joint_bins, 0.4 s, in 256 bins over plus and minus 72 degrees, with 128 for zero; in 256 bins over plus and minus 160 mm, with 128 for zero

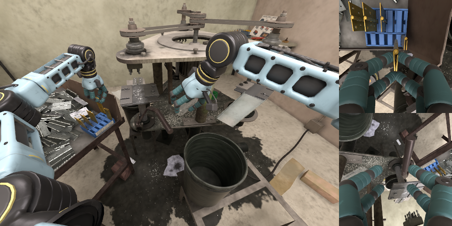R joints 110 -2 -89 67 113 -71 -70, 472 179 297, 9 44 -89, -78 58 21, 39, tips 19 -28 131, 19 28 131, -19 28 131, -19 -28 131. L joints 100 79 -89 67 -97 98 -15, 439 617 195, 2 9 -100, 100 -2 2, 0, tips 19 9 130, 19 -8 130, -19 -5 130, -19 5 130. Torso joints 518. Base. Head 29 40. Camera 128 44 572, 67 36 -65, 48 -88 0

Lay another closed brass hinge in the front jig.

128 128 128 128 128 128 128 91 128 128 128 128 128 128 128 128 128 128 128 128 133 152 138 191 121 121 184 0 128 128 128 128 128 128 128 128 128 128 128 128 128 128 128 128 128 128
